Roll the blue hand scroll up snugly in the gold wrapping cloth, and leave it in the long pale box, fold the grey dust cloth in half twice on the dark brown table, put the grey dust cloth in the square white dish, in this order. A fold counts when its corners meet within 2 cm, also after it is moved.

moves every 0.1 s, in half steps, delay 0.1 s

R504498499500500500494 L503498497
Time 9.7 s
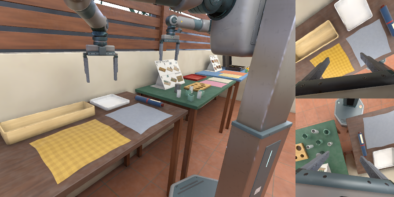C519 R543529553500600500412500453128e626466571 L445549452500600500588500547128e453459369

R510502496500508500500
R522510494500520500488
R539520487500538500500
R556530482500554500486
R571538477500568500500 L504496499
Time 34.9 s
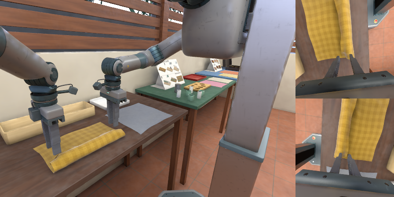C519 R465590418498600502424497565024e516516489 L423590367498600502581503442054e433474297

R535482627499500499500 L559490536500416497516
R537490633 L562496536500414497500
R537492633499500499503 L562498536500412497517
R537490633 L562500534499412499500
R537490633 L562500534500412497517
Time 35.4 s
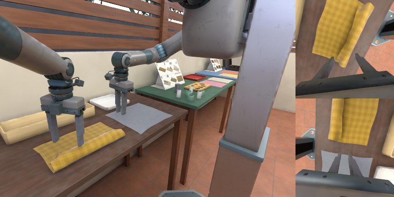C519 R471587444498600501424498565030e528512511 L435588375498600501600502496090e431479301

R537490633 L562498536500412500500
R537490633499502499503 L562498536501412499515
R537492633 L560498535501414499500e489532533
R538492634 L558500532500418497507
R537492633 L548498527500434497500
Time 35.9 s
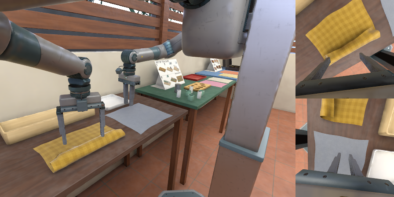C519 R479585471499600500424499565033e544506529 L447588382499600500584501554128e429486307

R537490633501500499503 L536498519499450499500
R537490633 L521498511500470500500
R537490633499500499500
R536492628499500499500
R534492620
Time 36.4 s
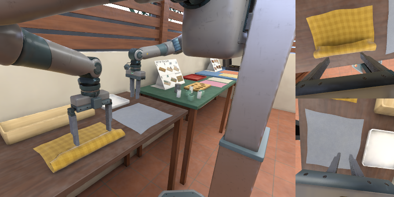C519 R486584498499600500424499565036e560500542 L452588385500600500565500576128e429489310

R528494598 L503498500
R522494574500500500503
R513496542
R507496520
hold
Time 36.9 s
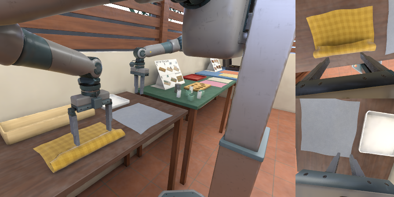C519 R491583515500600499424500565039e568496546 L452588385500600500565500576128e429489310

hold
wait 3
L504508499500502500500
L506520498
L507528496500504500500
L504530496
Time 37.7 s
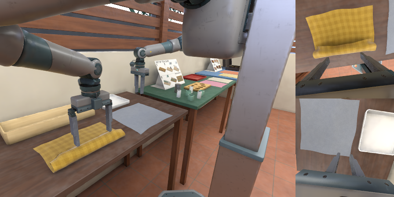C519 R491583515500600500424500565039e568496546 L452590385500600500566500575128e429490310

L501532499
L496534504500502500500
L488526513
L476516524
L462504536
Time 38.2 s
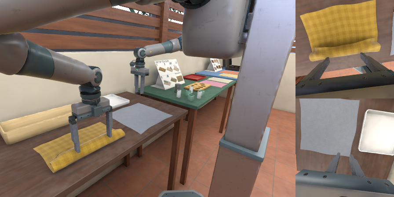C519 R491583515500600500424500565039e568496546 L451597385500600500567500574128e429493312

L452500545
L446504551
L444506552
L449510548e482506546
L453514544
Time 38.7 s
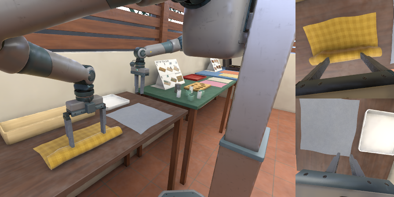C519 R491583515500600500424500565039e568496546 L441596395500600500567500574128e426494319

L462518536
L467524529
L478516520
L485504510
L493472507
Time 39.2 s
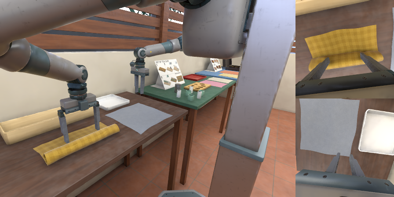C519 R491583515500600500424500565039e568496546 L434599401501600500567499574128e424495325

L503452500
R504498499 L525452480
L546466459
L563486444
L567500440
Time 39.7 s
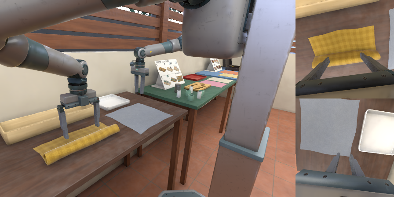C519 R491583515500600500424500565039e568496546 L437592398500600500567500574128e425492320

L549504456
L530504476
hold
hold
hold
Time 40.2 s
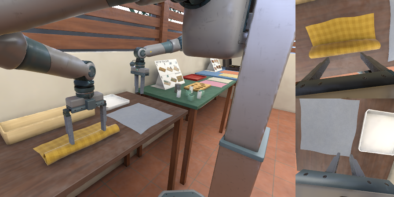C519 R491583515500600500424500565039e568496546 L444593392500600500567500574128e427492315

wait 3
L501498499
hold
hold
L494516508500498500500
L483530517
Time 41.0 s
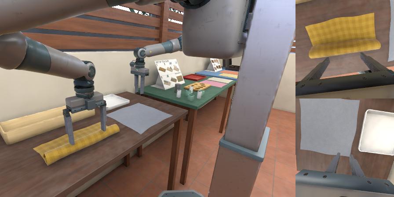C519 R491583515500600500424500565039e568496546 L444593392500600500567500574128e427492315

L473530527e489514533
L464518532
L457504538
L452506542
L446506548
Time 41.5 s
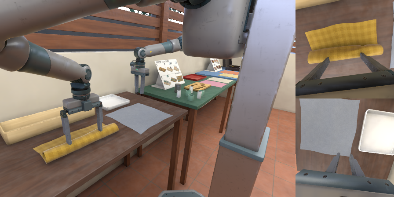C519 R491583515500600500424500565039e568496546 L437596398500600500566500575128e425494322

L445508549
L448510546
L454514541
L461518534
L469518528
